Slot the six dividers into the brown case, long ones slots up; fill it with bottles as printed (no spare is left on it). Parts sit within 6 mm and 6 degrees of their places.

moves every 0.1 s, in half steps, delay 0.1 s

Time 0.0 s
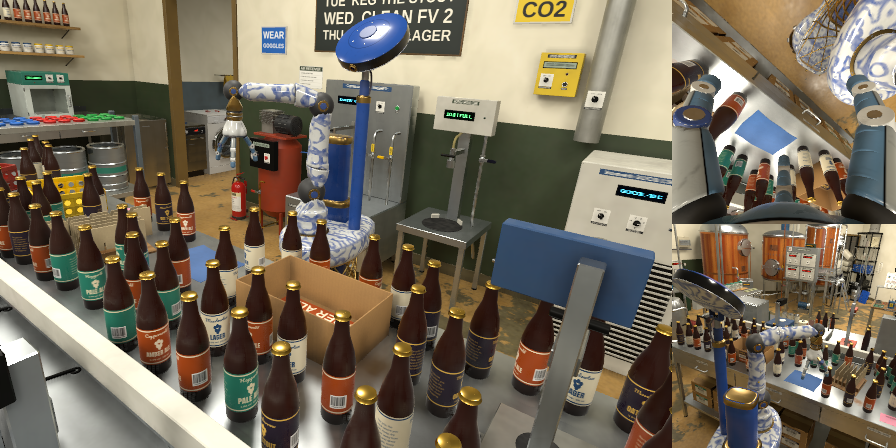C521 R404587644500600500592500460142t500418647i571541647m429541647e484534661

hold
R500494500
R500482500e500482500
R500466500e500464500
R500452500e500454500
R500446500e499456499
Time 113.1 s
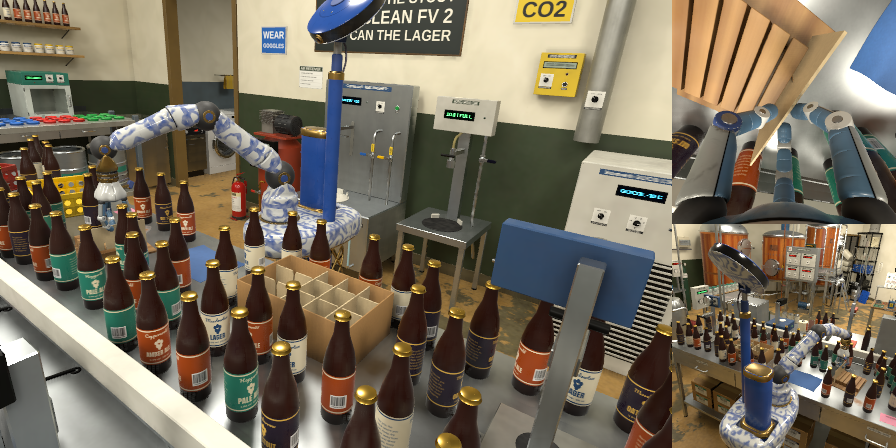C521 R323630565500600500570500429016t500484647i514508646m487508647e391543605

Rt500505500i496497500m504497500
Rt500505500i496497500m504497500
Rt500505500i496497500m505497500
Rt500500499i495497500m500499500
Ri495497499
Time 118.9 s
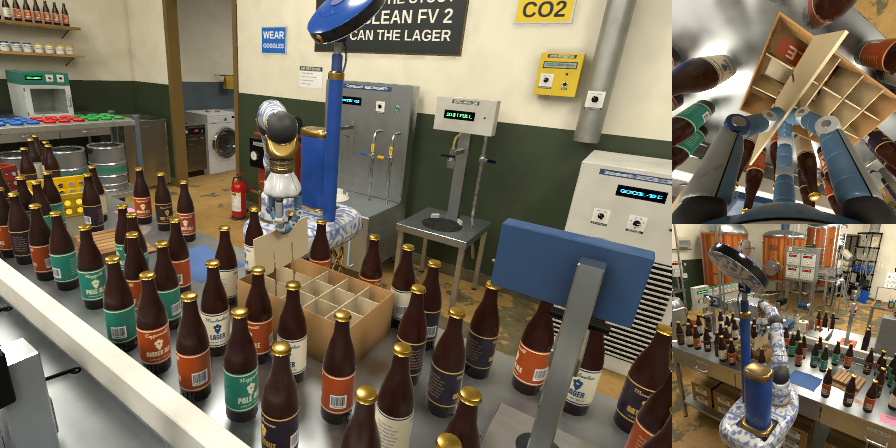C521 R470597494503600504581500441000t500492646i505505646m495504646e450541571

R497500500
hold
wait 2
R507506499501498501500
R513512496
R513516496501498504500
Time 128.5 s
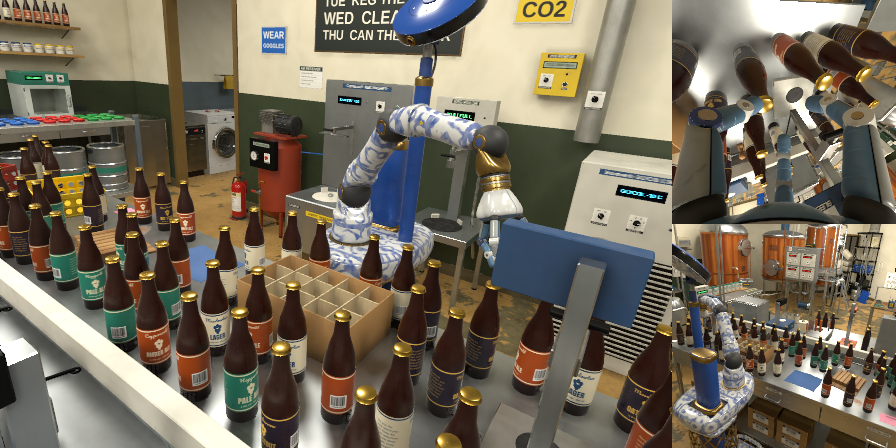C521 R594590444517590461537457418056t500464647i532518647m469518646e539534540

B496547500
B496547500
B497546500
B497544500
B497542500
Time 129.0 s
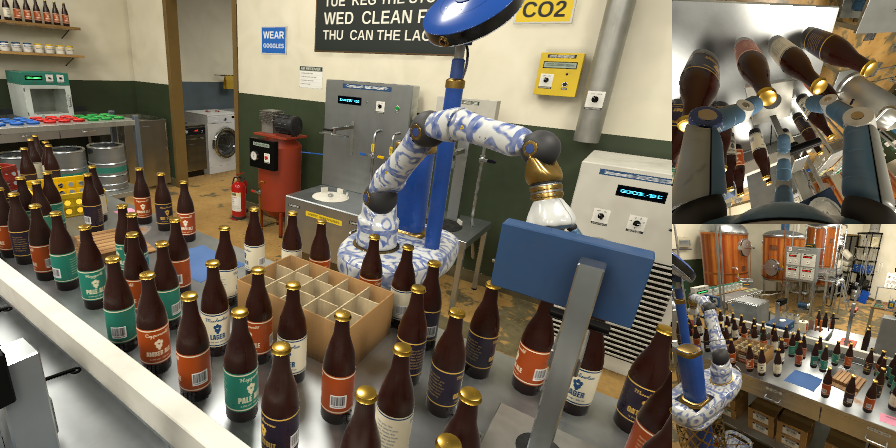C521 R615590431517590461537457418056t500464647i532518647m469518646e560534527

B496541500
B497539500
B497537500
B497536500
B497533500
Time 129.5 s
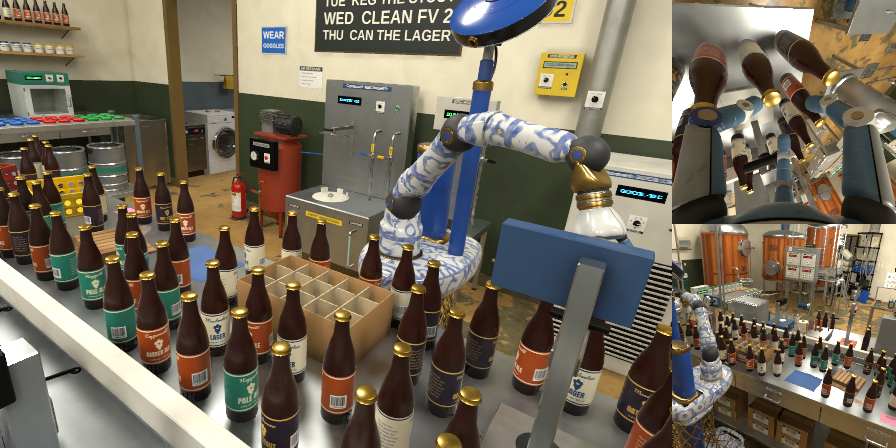C521 R632590421517590461537457418056t500464647i532518647m469518646e578534516

B498531500
B498528500
B498525500
B498521500
B498519500
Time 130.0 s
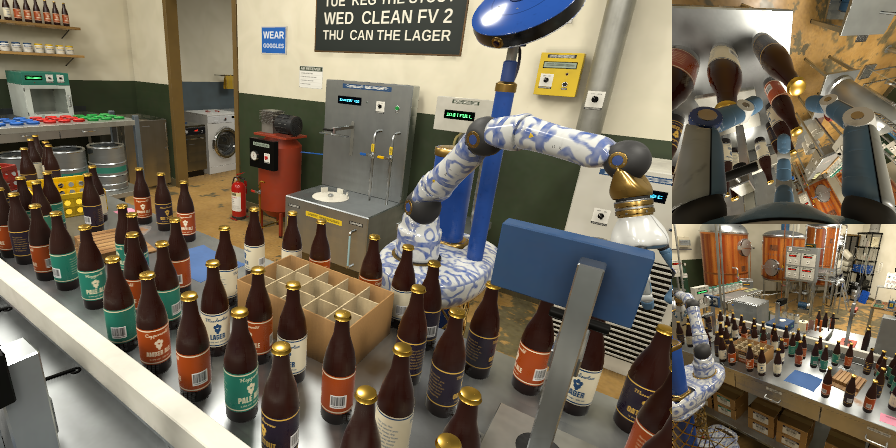C521 R646590412517590461537457418056t500464647i532518647m469518646e593534507

B499516500
B499513500
B499510500
B499507500
hold
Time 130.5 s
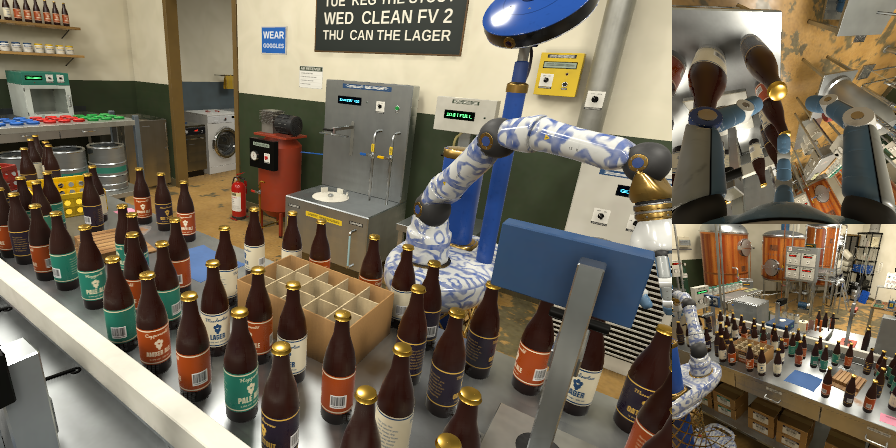C521 R651590409517590461537457418056t500464647i532518647m469518646e598534504

hold
hold
hold
R501504501i499500500
R508520503t500501500m501500500
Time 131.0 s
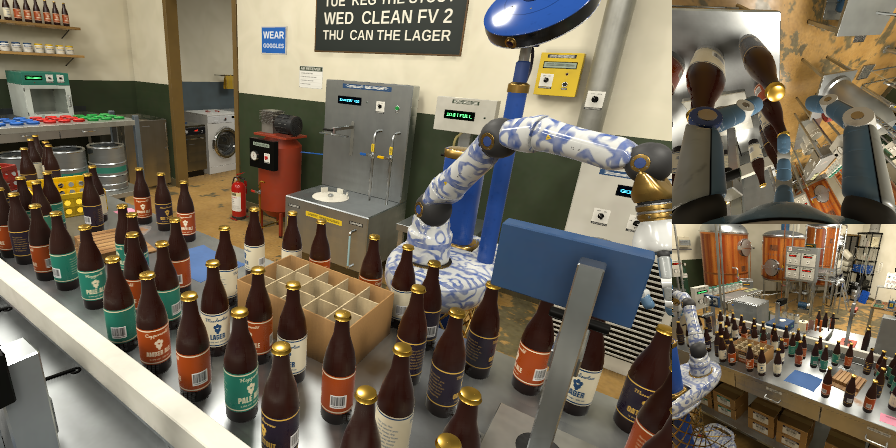C521 R652590409517590461537457418056t500464647i531518647m469518646e599534504

R513538504t500506499i492496498m508496498
R511552503t500502500i498499500m502499500
R504556501t500504499i495497499m504497499
R501554501t500511497i487492496m513492496
R501544501t500502500i497498500m503498500
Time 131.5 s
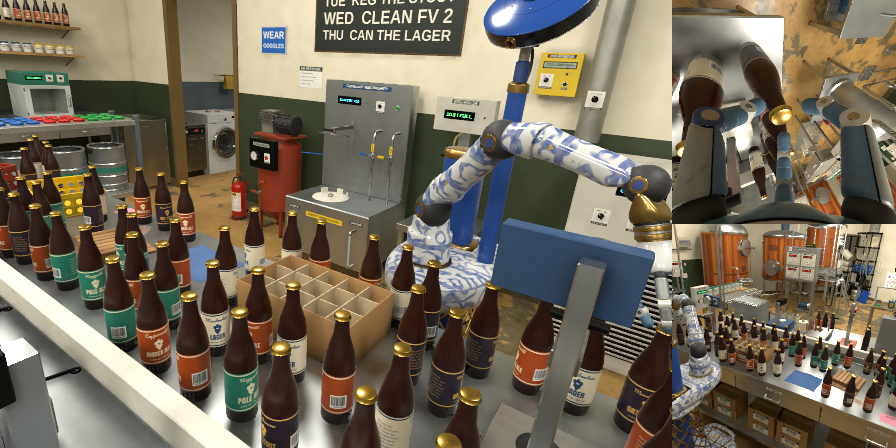C521 R654601410517590461537457418045t500469646i526515646m474515645e600535503

R500526500t500496502i504503502m496502502
Rt500494502m492505503
R499500501i505503501
Rm498501500
Rt500503500i497498500m503498500
Rt500505500i496497500m505497500
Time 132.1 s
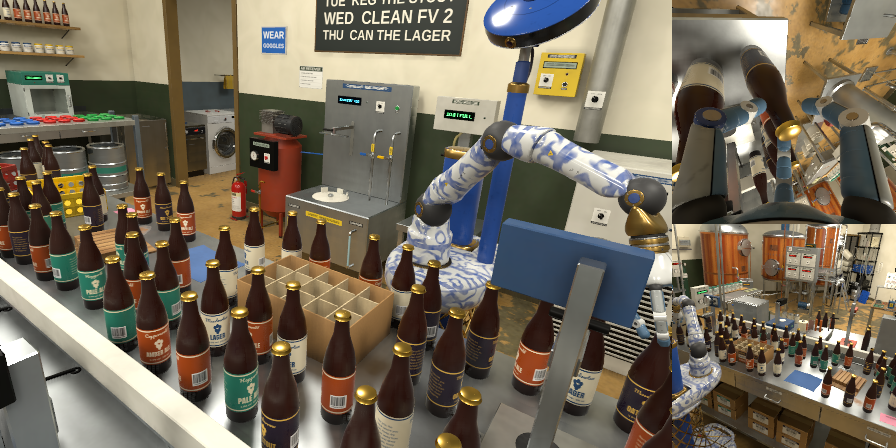C521 R654606410517590461537457418048t500468647i527516647m472516647e600536503

Rt500505500i496497500
Rt500505500i495497500m505497500
Rt500505500i495497500m505497500
Rt500505500i495497500m505497500
Rt500505500i495497500m501500500
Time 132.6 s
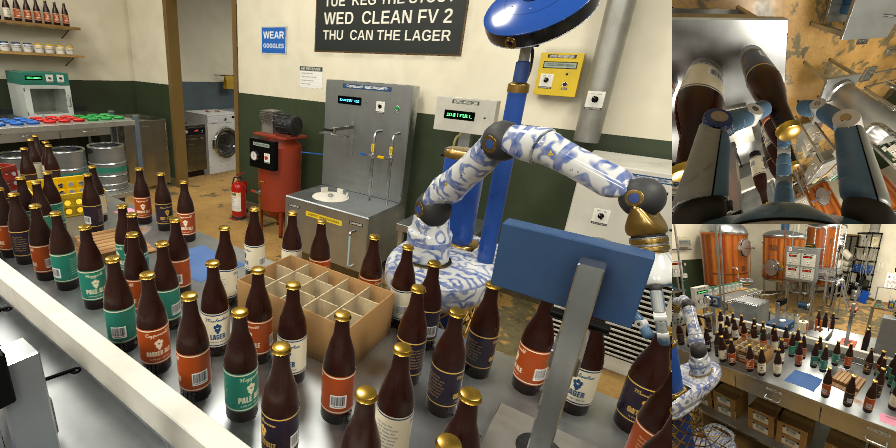C521 R654606410517590461537457418033t500476647i521512647m478513647e600536503

Rt500501500i495497500m500500499
Rt500499500i495497500
Ri495497499
Rt500502499i498499499m502499499
Rt500514494i485492491m516491492
Rt500525488i473485480m529483482
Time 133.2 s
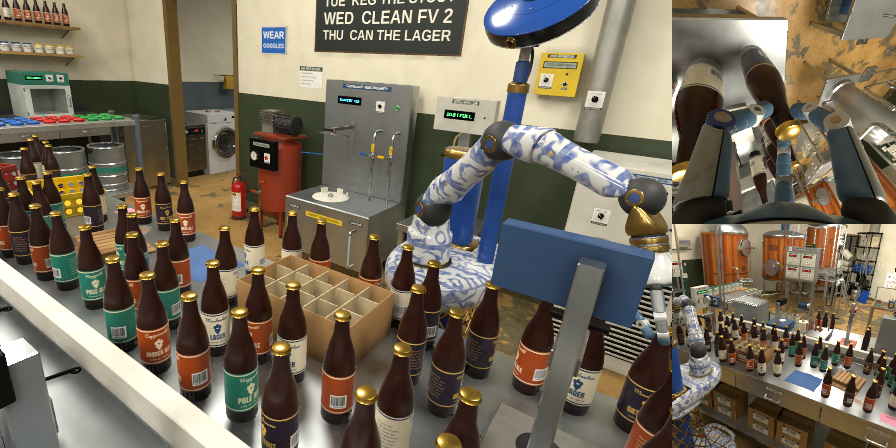C521 R654606410517590461537457418027t500477647i515508647m478513647e600536503

Rt500526486i469483476m532482478
Rt500520490i475486482m527484484
R500498500500500500500t500522488i472484479m530482480
Rt500525486i469483475m533481477
Rt500527483i466482471m536479473
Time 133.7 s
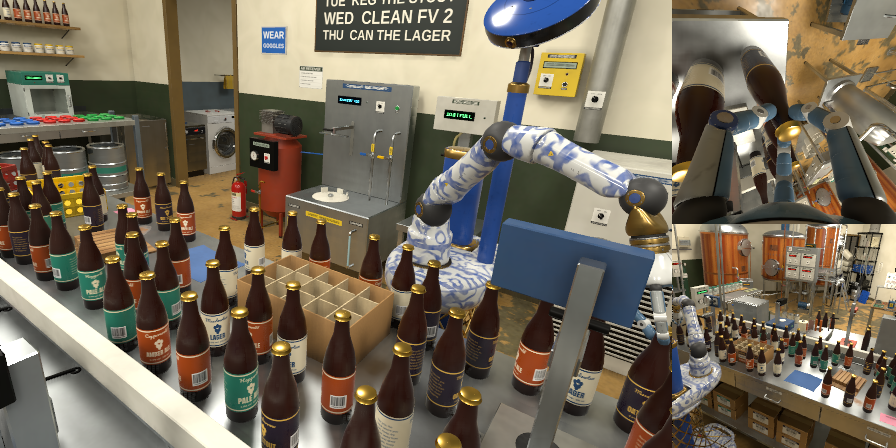C521 R654606410517591462537458417022t500481646i513507646m480512646e600536502

hold
R499498499500500500500t500527484
R500492497504500501500t500526485
R500486497507500504500
R501476501509500506500
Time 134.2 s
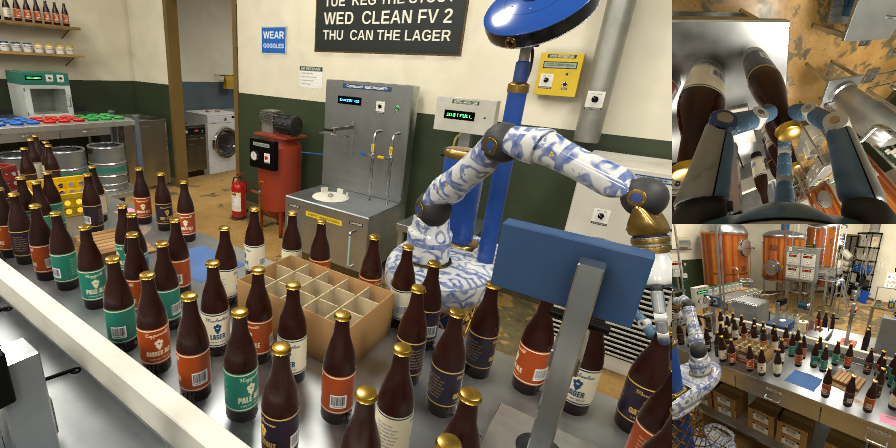C521 R654606410517592464538460416020t500483645i513506645m480512646e600537501

R500464506507500504500t500525485i466485472
R500438514504500501500
R497410523
R493394535i465486472
R489390542
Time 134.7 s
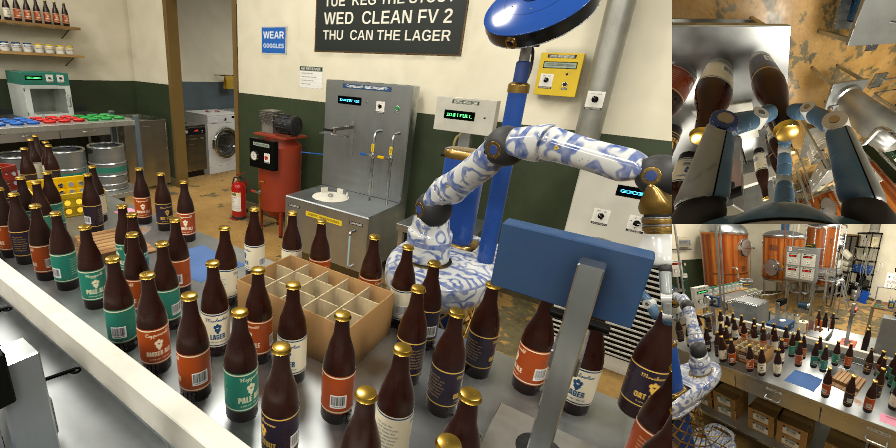C521 R654594412514594469539466414020t500483645i513505645m480512646e601538501

R483392548
R478398554
R465404561501502501500t500524486i465487472
R454410567501504501500
R442420570501512501500
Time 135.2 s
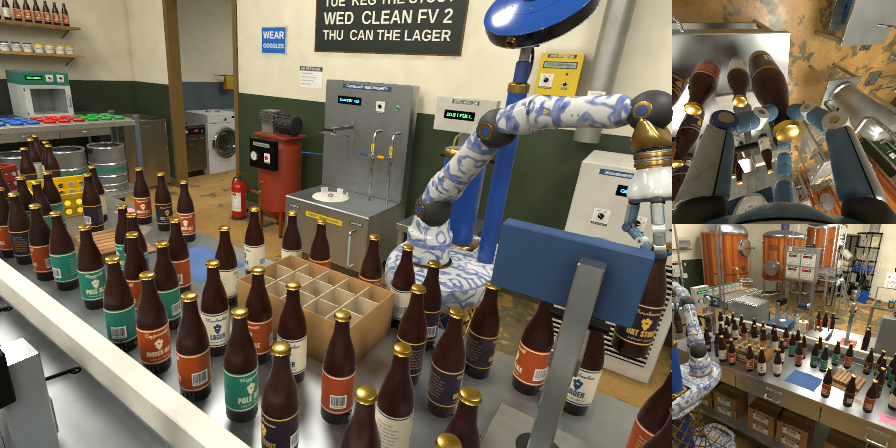C521 R649568425514594468538465414020t500483645i513505645m480512646e597528511

R434428570500520500500
R424438565501524501500i464488472m536479472
R414446561503524500500
R407456554503522500500
R401460551501522501500
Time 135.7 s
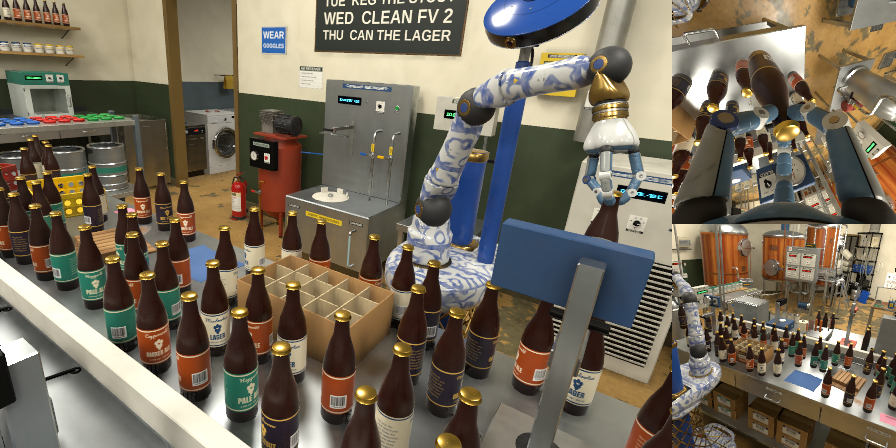C521 R632551441509594467524466409020t500483645i512506645m480512646e588518530

R398466549501522501500
R396472543503524500500
R391478539503522500500
R388484536501522501500
R387488535501522501500i464489472
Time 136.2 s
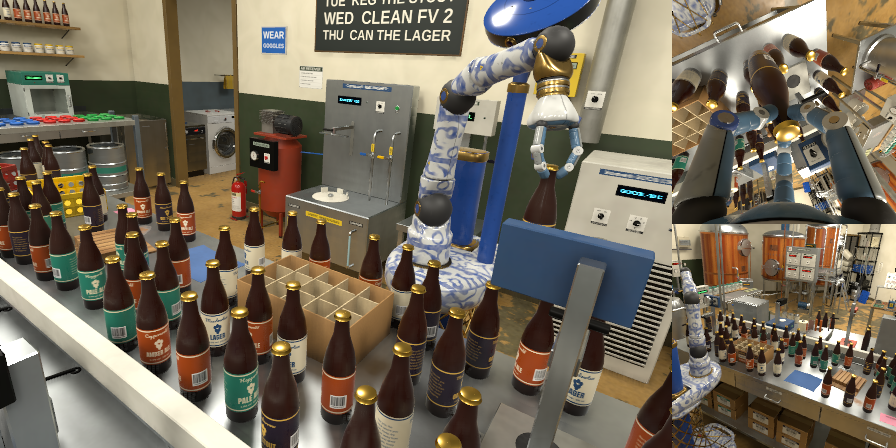C521 R605543453504594467506467406020t500483645i512506645m480512646e580513547

R387490532501522501500
R388494530501520501500
R387498529501520501500
R386500527501520501500t500523487
R387502526501520501500
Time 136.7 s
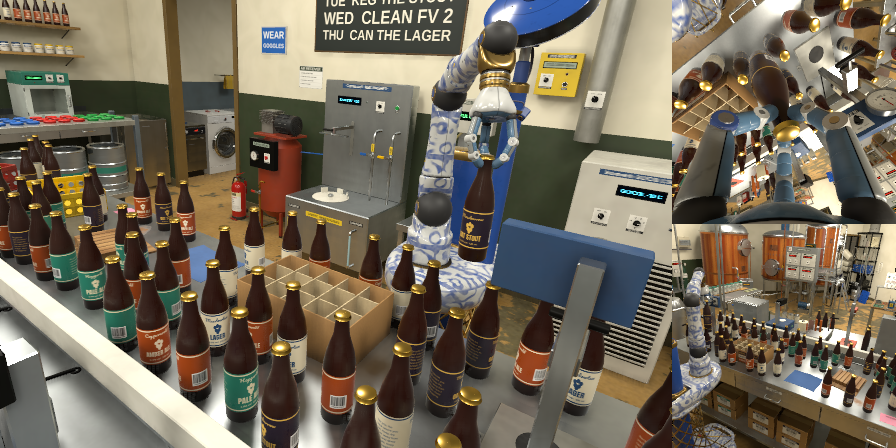C521 R573542462497594467487467406020t500484645i512506645m480512646e577513559

R388506525501520501500
R388508525500520500500
R388508525500520500500t500522487i463489471
R388508525501520501500
R390512523501520501500
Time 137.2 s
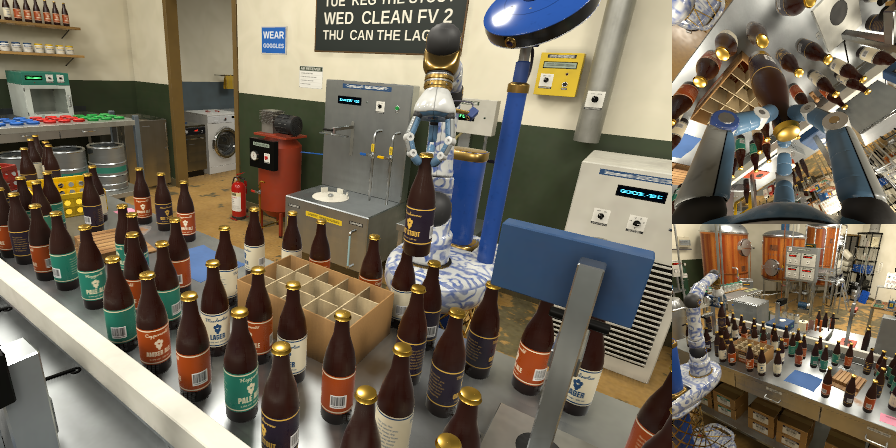C521 R546544468493595468472468409020t500484645i512506645m480512646e576513560

R391514522501518501500
R390516523501518501500
R390518523500520500500
R391522525500520500500
R393522523501520501500
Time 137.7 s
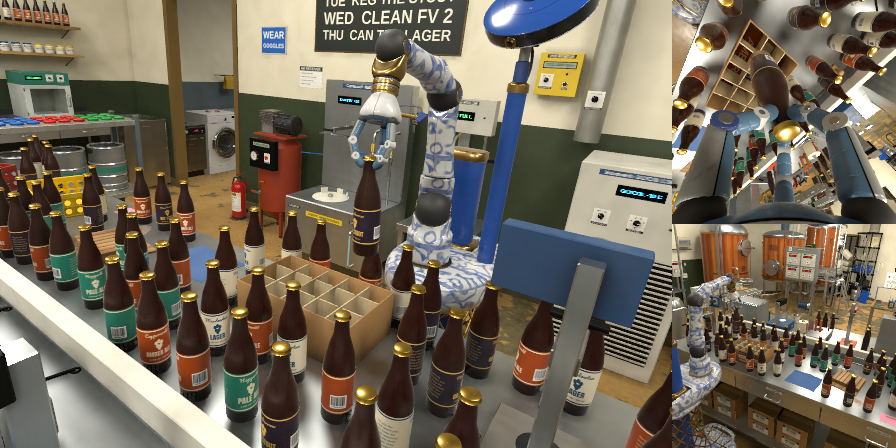C521 R517549474488595471457469415020t500484645i512507645m479512646e573513553

R394526522500518503500t500521488i463489471
R393528520500518503500
R393530523
R394532522
R397536522
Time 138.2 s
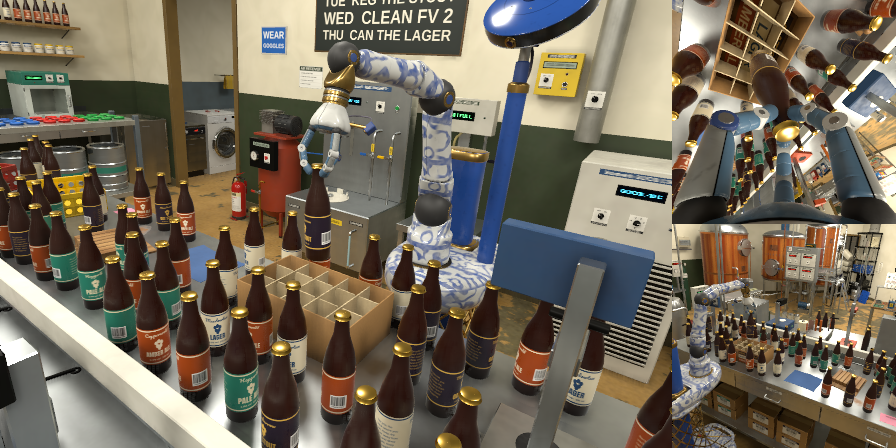C521 R489556480484595474445469422020t500483645i512507645m479512646e565515541

R397540522
R403542519t500521489i463490471m538480471e438532455
R411540519
R434532513
R456522510
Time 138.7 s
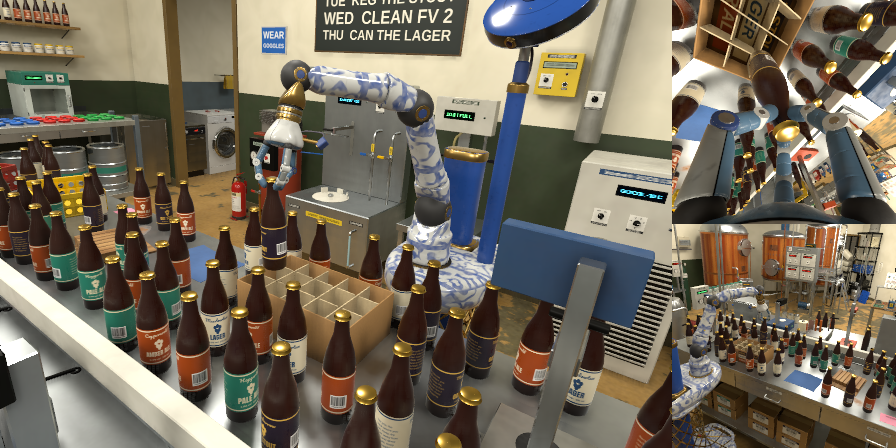C521 R463567486484595474445470422020t500483645i512507645m479512646e548522529

R480508503
hold
R500496500
R501496501
hold
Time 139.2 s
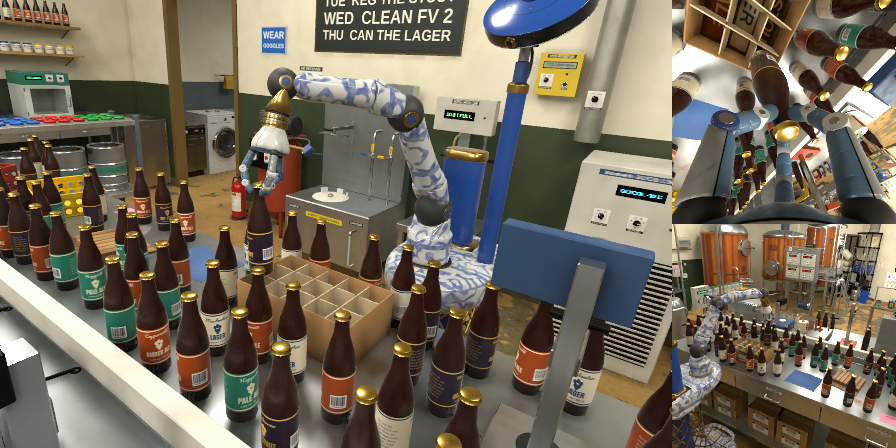C521 R456571487483595474446469422020t500484645i512507645m479512646e544525528

hold
R504496501
R504496501t500520489m538481470
hold
hold
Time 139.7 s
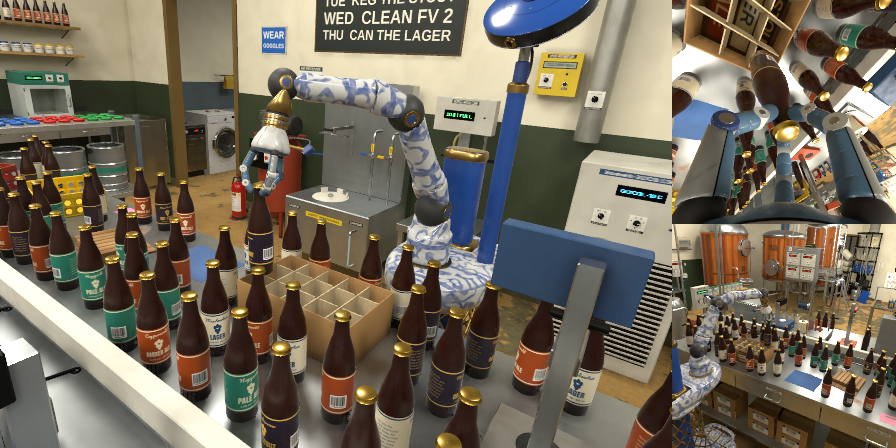C521 R457571487483595474446469422020t500484645i512507645m479512646e544525528

hold
R500500500
R499504499
R497506497
R497506497
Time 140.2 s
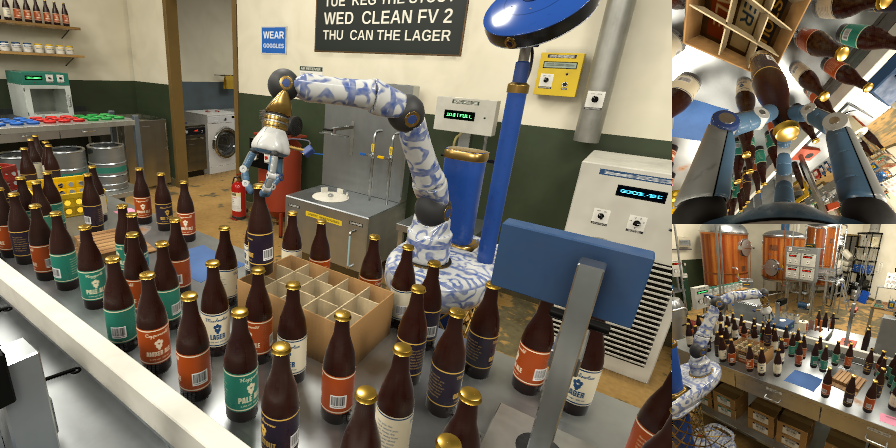C521 R457572487483595474446469422020t500484645i512507645m479512646e544525528

R497506497t500519490m539481470
R497506497
R497506497
R499506499
R500506500
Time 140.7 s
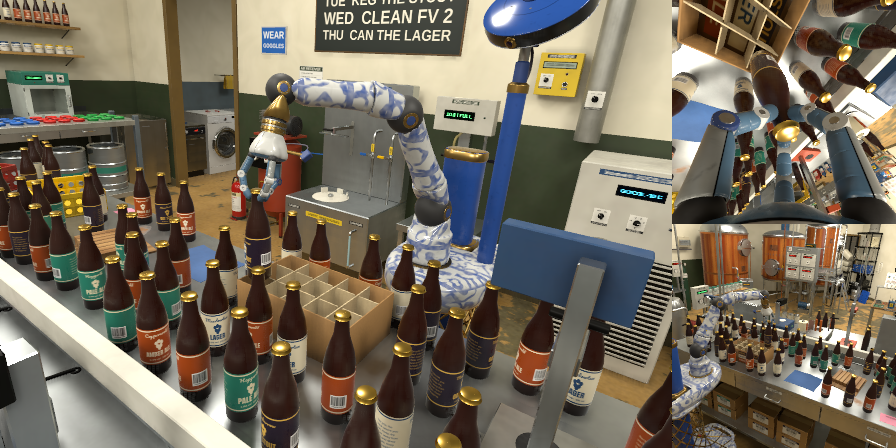C521 R455574486483595474446469422020t500483645i512507645m479512646e543526527

R500506500
R497502500
R494500497
R494496497
R494496497
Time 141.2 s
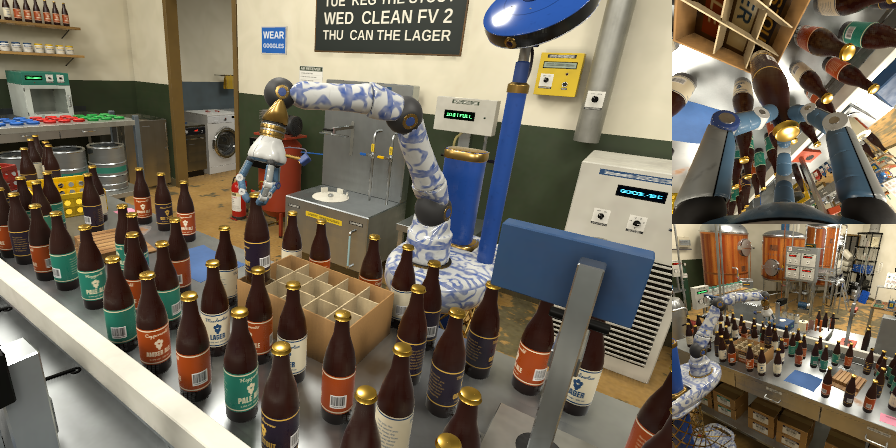C521 R455576486483595474446469422020t500483645i512507645m479512646e542526527

R496500499
R497504500t500518491i462491471
R499506501
R500504500
R501502501
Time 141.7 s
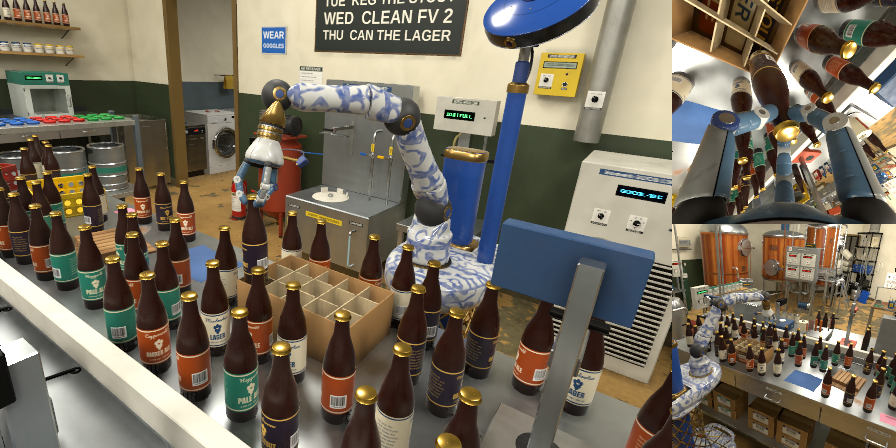C521 R453578485483595474446469422020t500483645i511507645m479512646e541527526

hold
R501496501m540482469
hold
R503498500
R510510501499500504500
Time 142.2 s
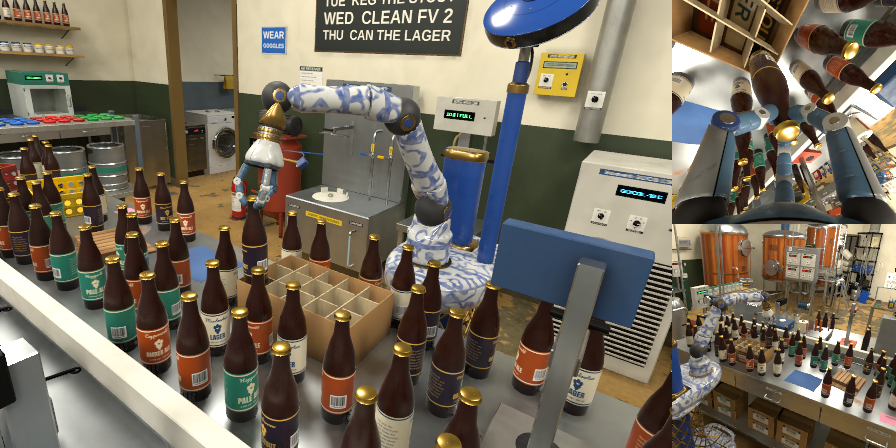C521 R453578485483595474446469422020t500484645i512507645m480512646e541527526

R517524503500500508500
R517538503500500508500
R510546501
R503552500
R503558500t500517491
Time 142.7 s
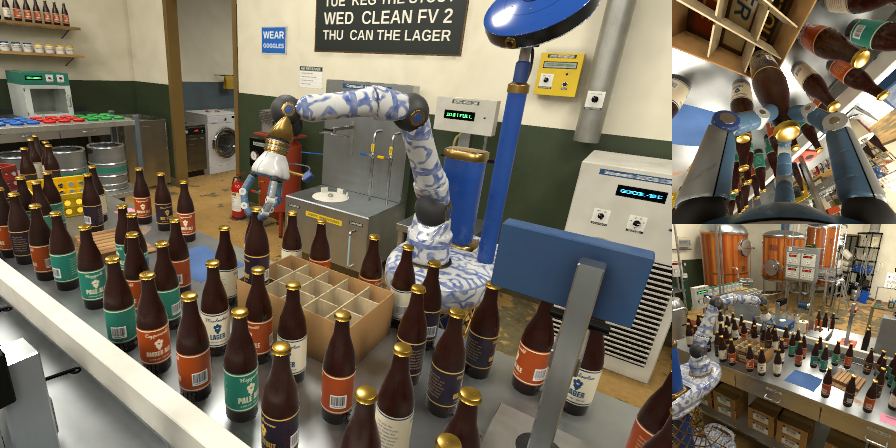C521 R456586485479594474447467422020t500484645i512507645m480513646e547524527

R503558500
R501552501
R500538503
R501524501
R501516501
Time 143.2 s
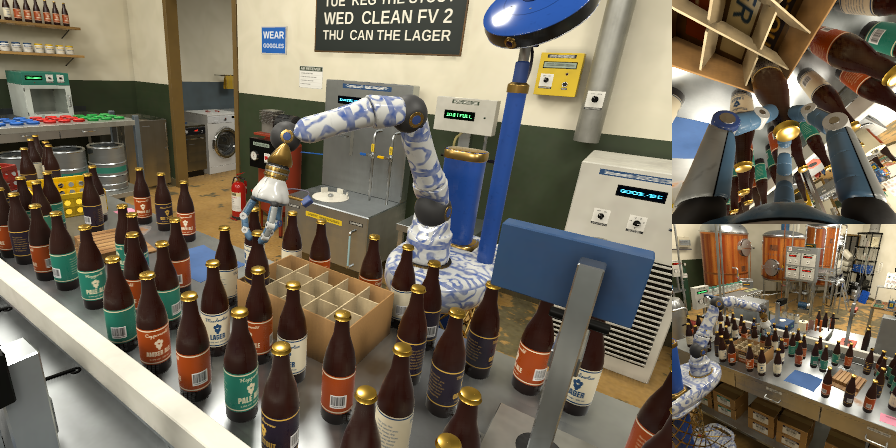C521 R456601485479594474447467422020t500484645i512507645m480513646e545525526

R501514501
R501508501
hold
hold
R500500500t500508496i478493487m523490487
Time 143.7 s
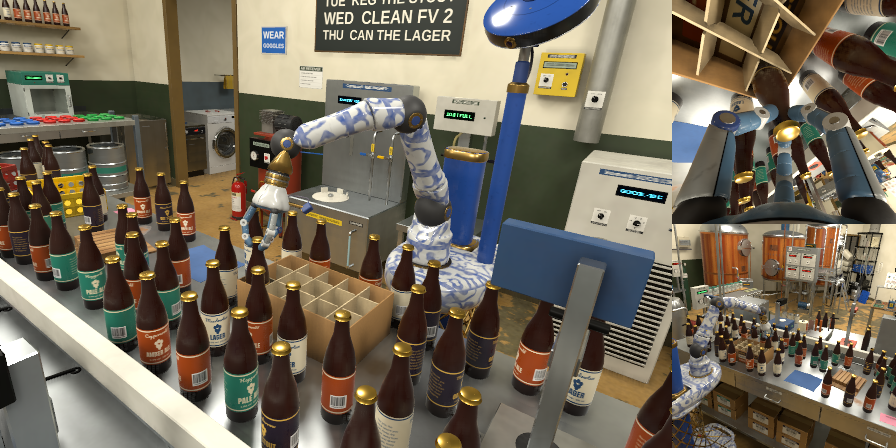C521 R456605485479594474447467422020t500484645i512507645m480513646e545525525

Rt500501500i499500500m501500500
Rt500499500i501500500m499500500
Rt500498500i501501500
Rt500498499i501501499m500500499
Rt500497500i502501500m499500500
Rt500491501i512507500m494503500
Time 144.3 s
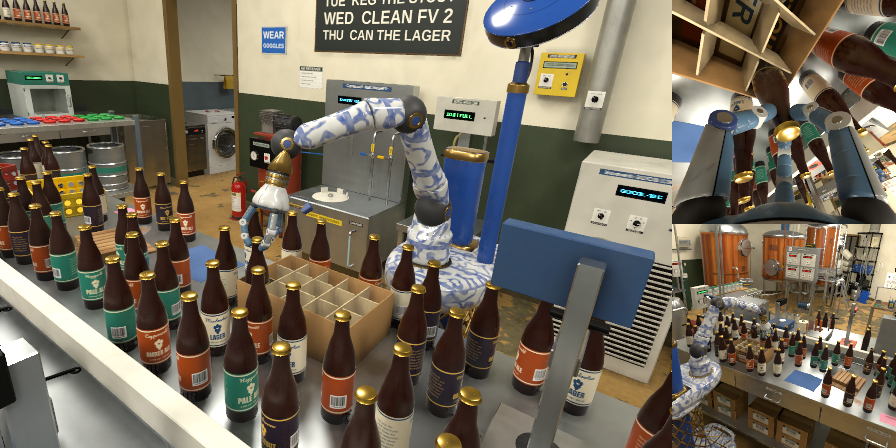C521 R456605485479594474447467422026t500481645i514509646m476514646e545525525

Rt500490501m492504500
Rt500492501m492504500
Rm498501500
Rm502498500
Rt500499500m505497500
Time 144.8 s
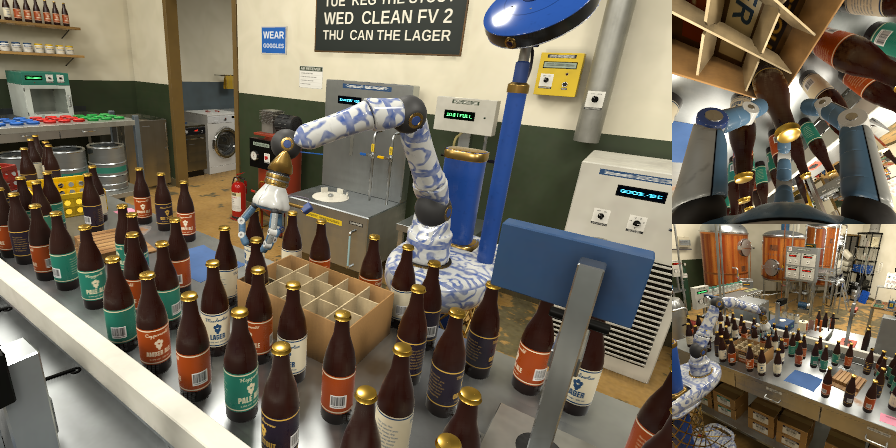C521 R456605485479594474447467422048t500470647i526515646m469518647e545525525

hold
hold
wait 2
R499500501
hold
hold
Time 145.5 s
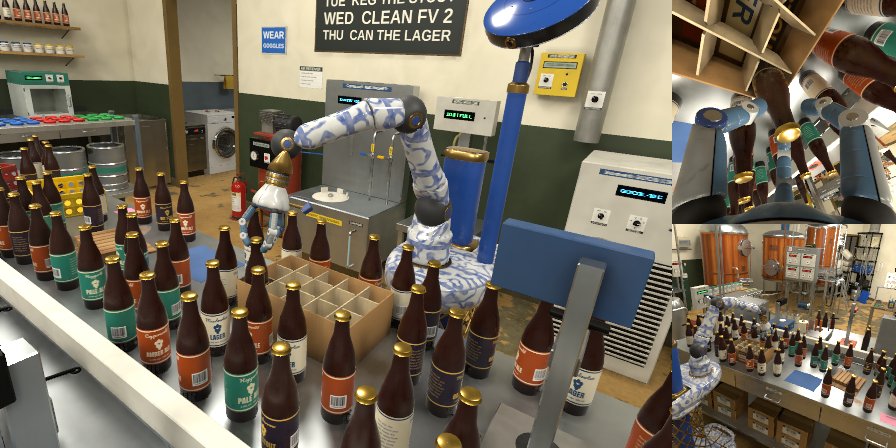C521 R456605485479594474447467422045t500470647i526516646m473516647e545525525

hold
R500470500t500494500i505502500m496502500
R504440499
R528422497t500496500
R557422494e552472521
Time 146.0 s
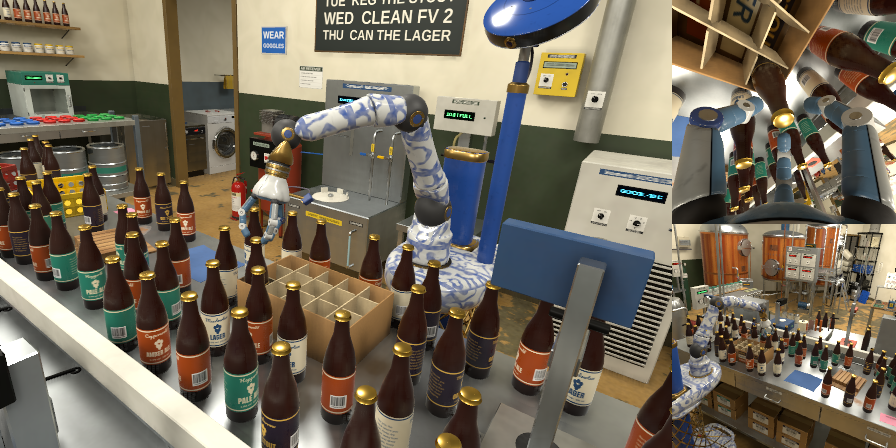C521 R457597485479594474447467422054t500464647i530517646m470517647e546525527

R585436488500496500500
R600454487499492499500
R609472487497490500500
R612486487497490500500
R614494484497490500500
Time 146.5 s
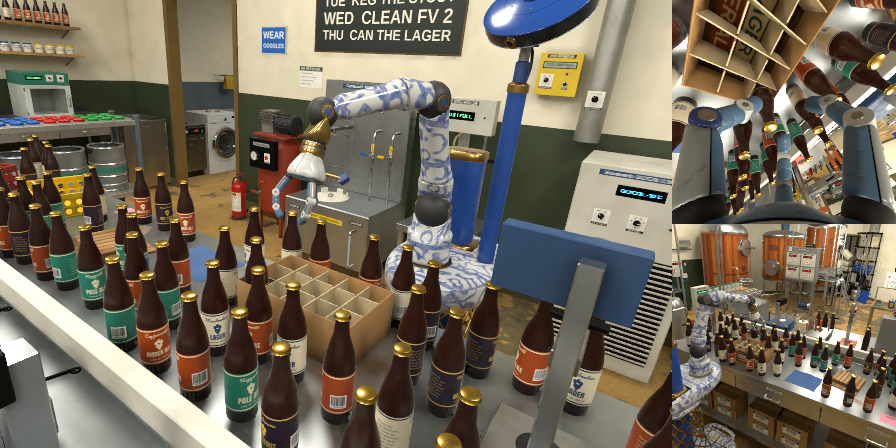C521 R480584482479593471452464420055t500464647i531518646m469518647e562516538

R614500484499492499500
R614504484499492499500
R616508485499492499500
R614510487496490499500
R613510485496490499500
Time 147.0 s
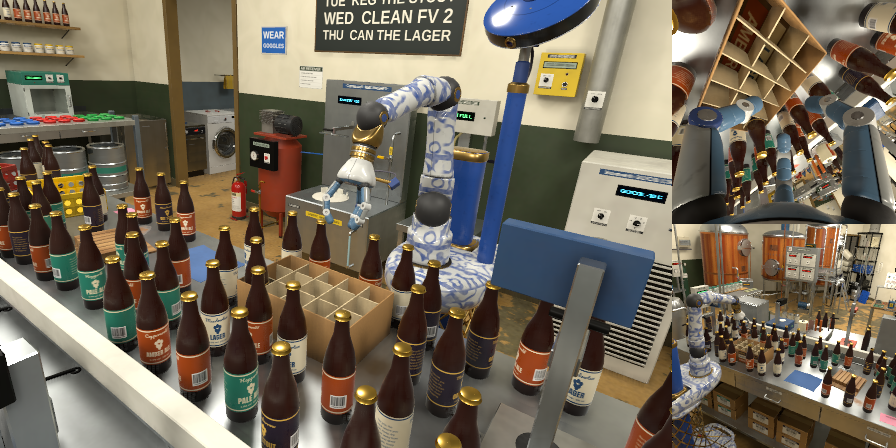C521 R511585477481592467458462418055t500464647i531518646m469518647e574513558

R612512484499492499500
R612512484499492499500
R613514485499492499500
R613514485497490500500
R609514484496492499500
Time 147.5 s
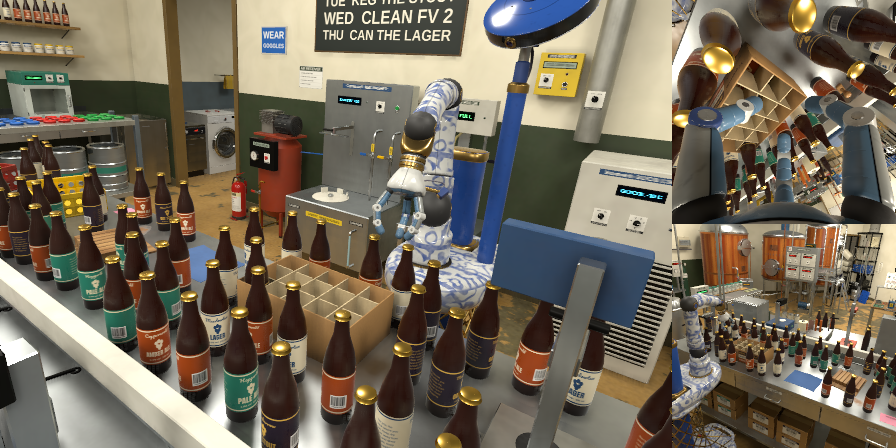C521 R540588473483591463464459416055t500464647i531518646m469518647e579514571

R603512487497492497500
R585510488
R559508491
R533506496
R513502499
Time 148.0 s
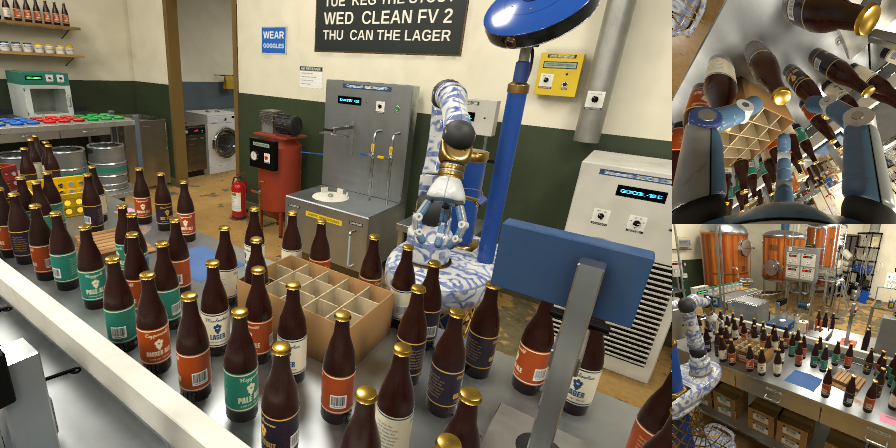C521 R563591470485591461468458415055t500464647i531518646m469518647e581515574

hold
hold
R496518490t500503500i498499500m503499500
R493536482499498501500t500505500i496498500m505498500
R493550482t500505500m505497500
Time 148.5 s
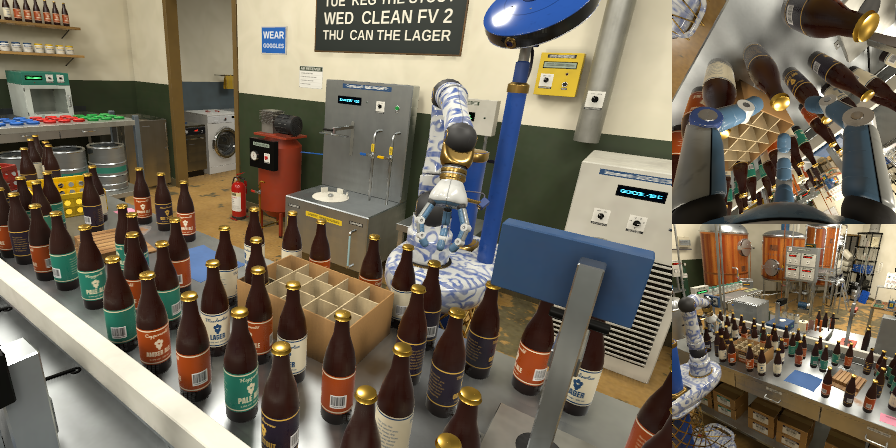C521 R562593469485591461468458415052t500466647i530517646m471517647e580515573

R496552490t500505500i496498500m504497500
R497548497t500505500i497498500m504497500
R499540499t500505500i497498500m504497500
R500524500t500505500i497498500m505497500
Rt500505500i497498500m505498500
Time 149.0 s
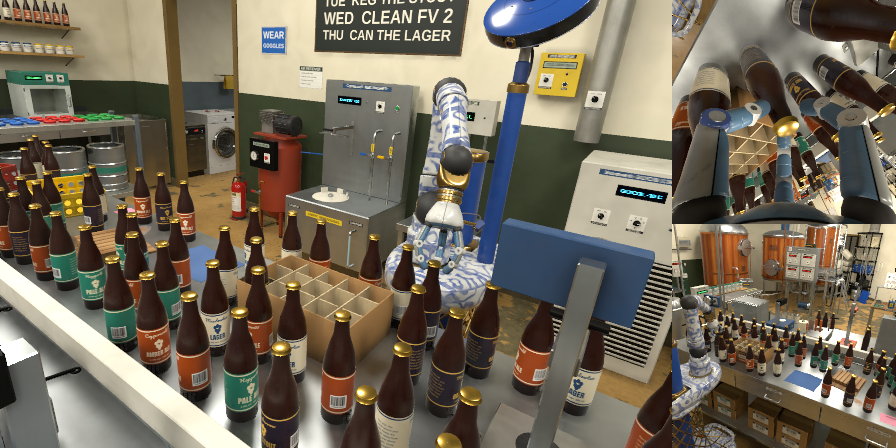C521 R561605467485591461468458415038t500474647i525514646m477513647e580513565

Rt500505500i497498500m505498500
R500500500t500502500i497498501m501500500
Rt500499499i497498500m500500499
Ri496498500
Ri495498500
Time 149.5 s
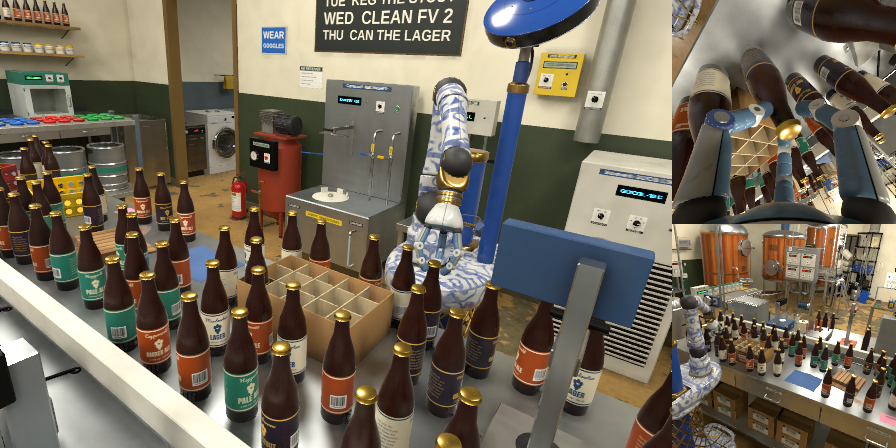C521 R562606467485591460468458415031t500476646i520511647m479513647e580513565

Rt500499500i496498500
Ri496498500
Ri496497500
Ri496497500
Rt500505498i493496496m507496497
Rt500516493i480488486m521488488
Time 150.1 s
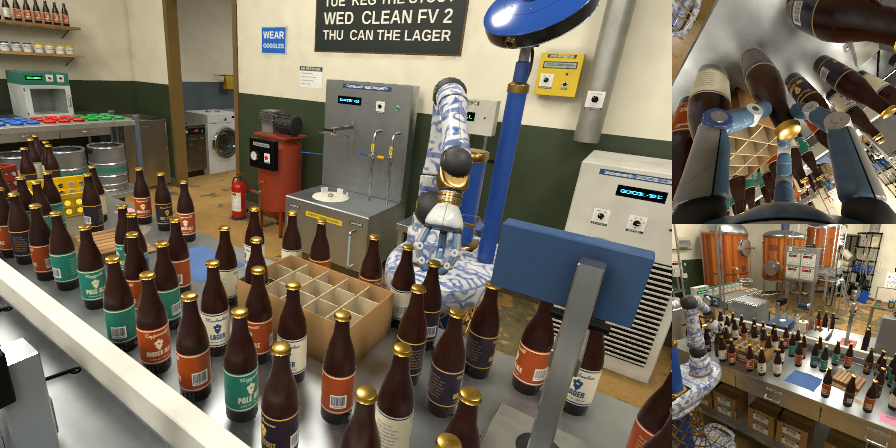C521 R562606467485591460468458415028t500476646i515508647m479512647e580513565

Rt500525487i470483475m532482478
Rt500519491i475487482m526486484
Rt500518492i476488484
Rt500520490i473486481m529484482
Ri473486480m529484481
Rt500523488i470485477m532482478
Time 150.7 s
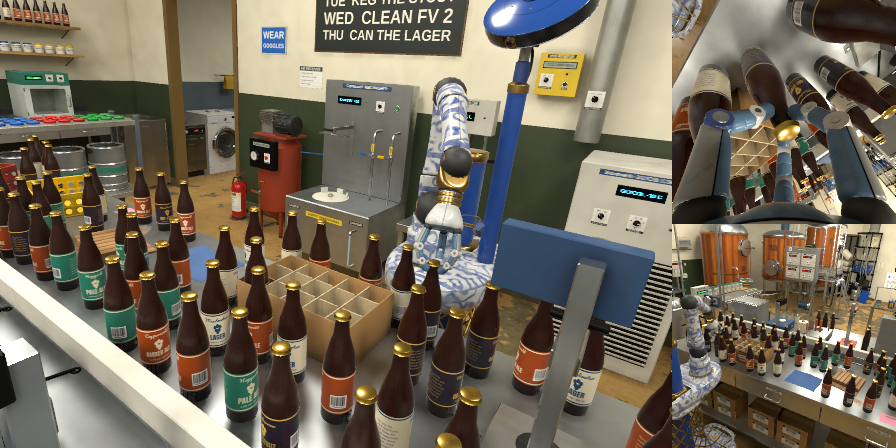C521 R562606467485591461468458415022t500479645i513506645m481511645e580513565

Rt500525486i467483473m534480475
R499494499504500499500m534480474
R499488499508500497500i467484473
R499478499510500496500
R500468500508500497500
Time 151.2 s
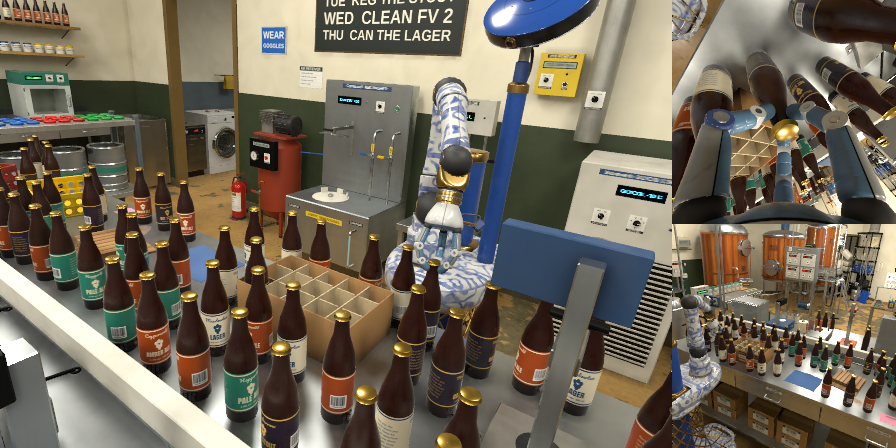C521 R561605467487593465468462413020t500480644i513504645m481511645e579513563

R499442501506500497500i467487474
R494416500
R483394503500502500500
R467392504
R443400506499504499500i466488474
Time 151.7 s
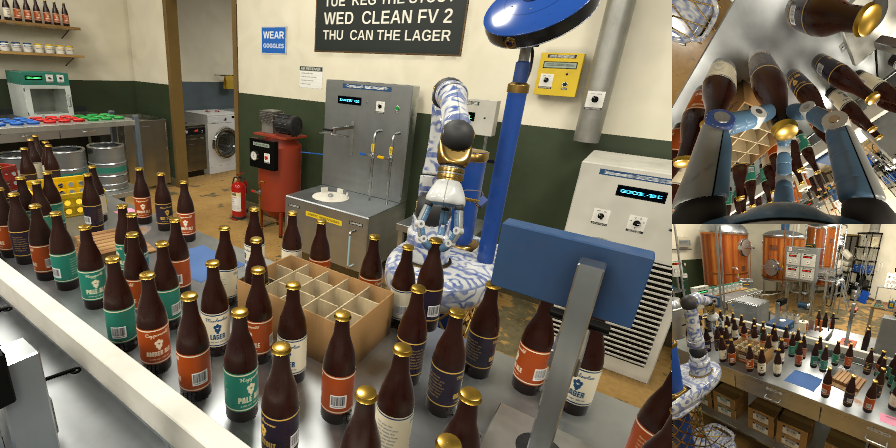C521 R560589467488594468467466412020t500481644i513504645m481511645e579514567

R425414507499508496500
R410430509500512494500
R400444510500512497500
R394456510500510497500
R391462513499510496500i466489474
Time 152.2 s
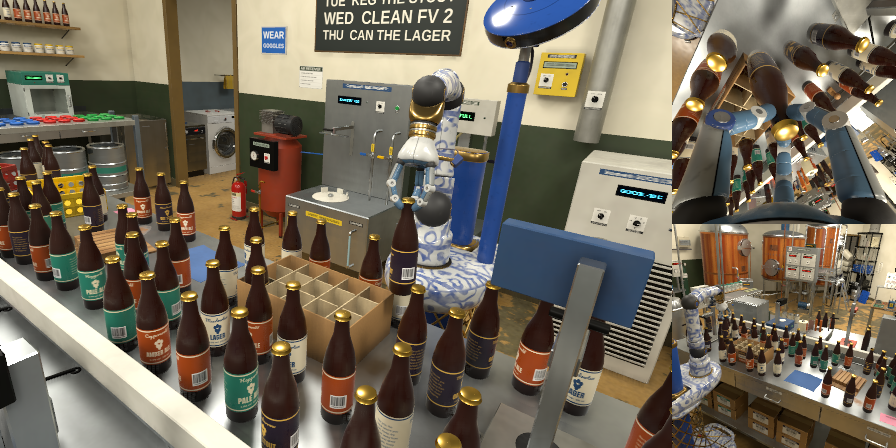C521 R540568469489594468459467415020t500481644i513505645m481511645e578513565

R390470515499510496500
R388474513497510497500
R387478515497510497500
R387482515499510499500
R387488515500510497500i465490474m535480473
